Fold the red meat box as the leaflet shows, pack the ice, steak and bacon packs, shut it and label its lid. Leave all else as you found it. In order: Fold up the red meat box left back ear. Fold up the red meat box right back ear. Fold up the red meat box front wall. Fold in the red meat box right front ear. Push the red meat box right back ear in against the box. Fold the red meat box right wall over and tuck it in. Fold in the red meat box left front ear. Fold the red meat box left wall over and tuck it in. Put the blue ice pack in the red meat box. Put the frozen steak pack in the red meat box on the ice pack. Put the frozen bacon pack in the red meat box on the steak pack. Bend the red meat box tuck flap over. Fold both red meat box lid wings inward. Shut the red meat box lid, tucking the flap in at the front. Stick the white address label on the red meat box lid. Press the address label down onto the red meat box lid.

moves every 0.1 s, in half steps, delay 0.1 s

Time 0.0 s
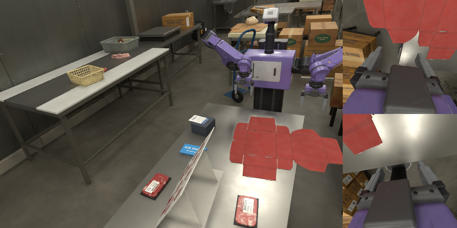C529 R598684624500600500413500549094e553599688 L670677544500600500413500549094e740614591

hold
R500494500 L500494500
R500482500e500482500 L500482500e500482500
R500466500e500466500 L500466500e500466500
R500458500e500456498 L500458500e500456500
R500464502e500462498 L500464502e500462500
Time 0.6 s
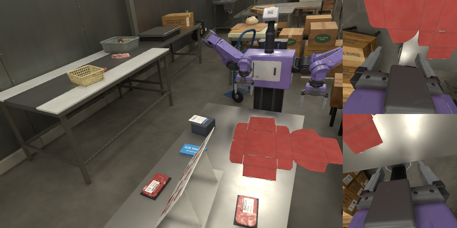C529 R598681624500600500413500549094e553595688 L670674544500600500413500549094e740611591

hold
hold
R500498500
hold
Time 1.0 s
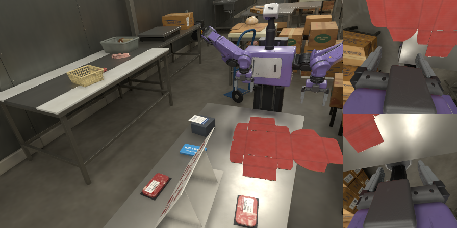C529 R598678624500600500413500549094e553592688 L670671545500600500413500549094e740608591

hold
B500500499
B499500494
B498500486
B496500477
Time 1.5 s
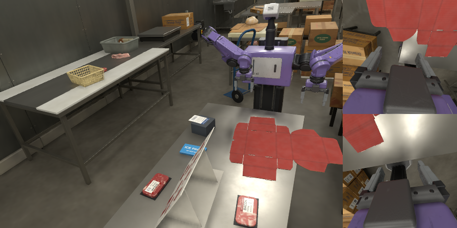C529 R598678625500600500413500550094e553592689 L670671545500600500413500550094e740608590

B495500469
L498498502 B494500461
B494500454
R498500502 L498500500 B492500447
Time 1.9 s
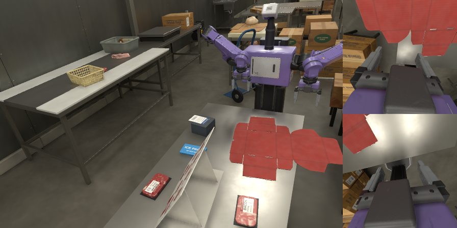C529 R594678631500600500417500556094e554592699 L659671546500600500417500556094e733608586

B491501441
L498500502 B490501434
B489501429
B488501424
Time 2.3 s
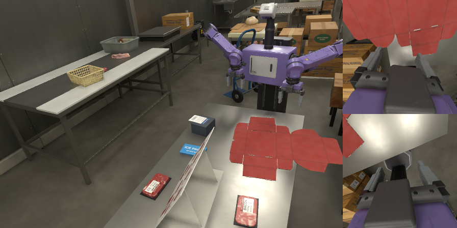C529 R587678646500600500427500569094e559592719 L638671551500600500427500569094e717608579

B488501420
L500500500 B488501416
B487501413
B486501411
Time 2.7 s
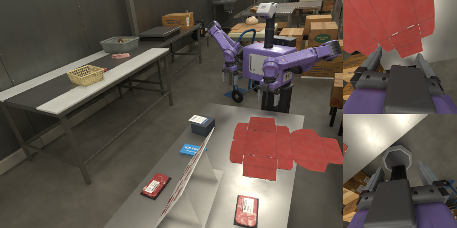C529 R582678670500600500446500584094e575592751 L608671565500600500446500584094e688608573

L500498502 B486501409
B486501408
B486501408
B486501409
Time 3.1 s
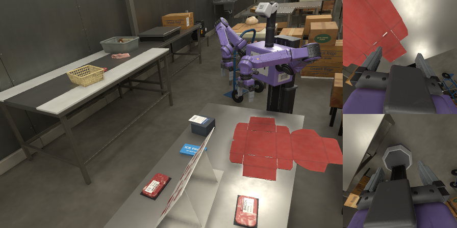C529 R584678695500600500469500595094e597592775 L582671587500600500469500595094e662607574

B487501411
B487501413
B487501416
B488501419
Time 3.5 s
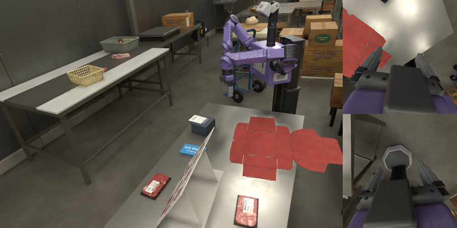C529 R591678718500600500493500600094e623592792 L563671614500600500493500600094e637607582

B489501423
L500500498 B489501429
B490501435
B491501441
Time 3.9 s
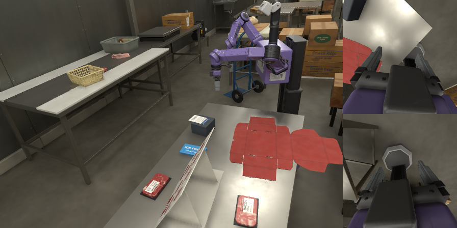C529 R600678734500600500512500599094e642592800 L553671637500600500512500599094e623607590

B492501447
L500500498 B493501455
B494501462
R500500498 B496501470
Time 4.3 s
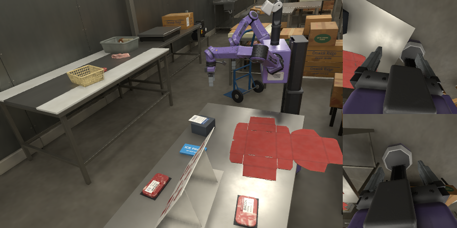C529 R610678746500600500528500596094e664592805 L549671658500600500528500596094e608608601

B497501478
R498500498 L500500498 B498501486
L500502496
L500500496 B503501498
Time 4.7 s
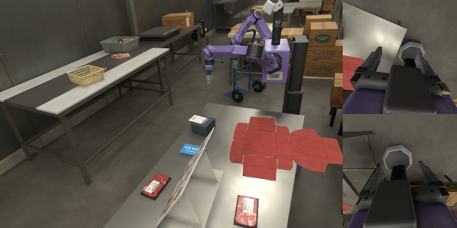C529 R614678750500600500534500594094e670592805 L548671665500600500534500594094e605608604

B511501501
B520501500
B528501498
B535500495
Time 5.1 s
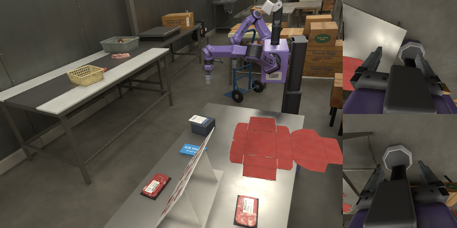C529 R610677750500600500533500594094e662592807 L544670665500600500533500594094e600608605

B543500494
B550500495
B556500497
B562500496
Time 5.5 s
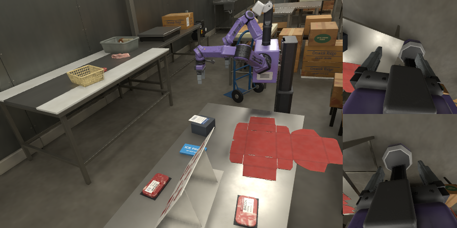C529 R593677756500600500533500594094e645592813 L527670671500600500533500594094e582608612

B567499496
B571499496
B574499497
B576499499
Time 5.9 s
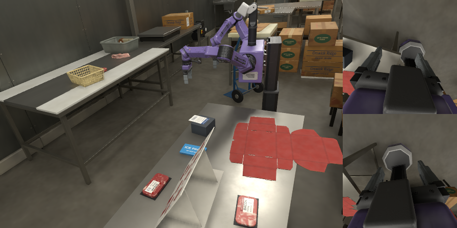C529 R568678766500600500534500594094e620592823 L501671681500600500534500594094e555608622

B578499499
B578499500
B579500501
B577500501
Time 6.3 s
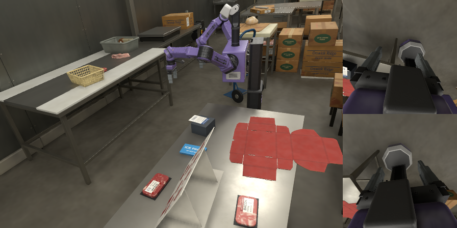C529 R542678775500600500534500594094e598592831 L476671691500600500534500594094e533608630

B575500500
B572500499
B568500500
B563500500
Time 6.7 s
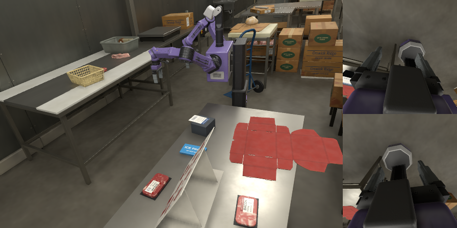C529 R514678786500600500534500594094e570592841 L447671701500600500534500594094e504608640

B558500500
B552500500
B545500500
B537500500
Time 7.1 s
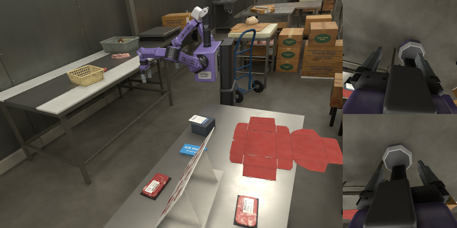C529 R491678794500600500534500594094e547592849 L425671709500600500534500594094e482608648

B530500500
B522500500
B514500500
hold
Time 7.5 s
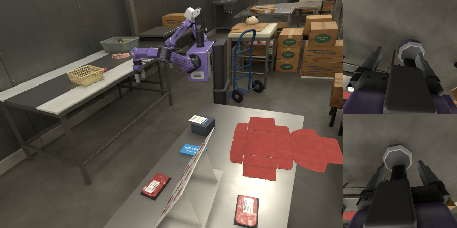C529 R479678798500600500534500594094e534592854 L412671714500600500534500594094e469608653

B502500503
B503500507
B506500512
B508500515
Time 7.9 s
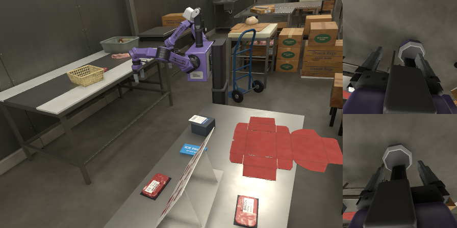C529 R478677798500600500533500594094e531592854 L412670713500600500533500594094e469608652

B511500519
B513500523
B516500527
R500500498 B518500531
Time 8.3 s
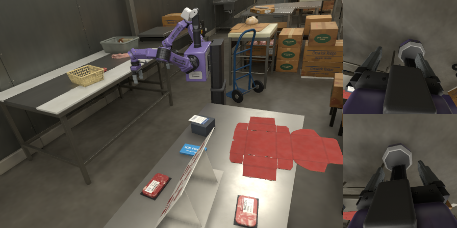C529 R471678796500600500529500596094e524592854 L409671708500600500529500596094e470608650

B521500535
L498502498 B522500539
B525501543
B527501547
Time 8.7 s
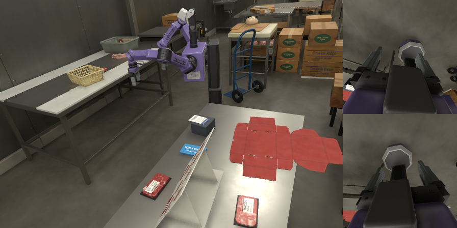C529 R458678790500600500519500598094e501592853 L405671695500600500519500598094e472608643

B529501550
B531501552
R498500500 L500500500 B533502557
B536502561
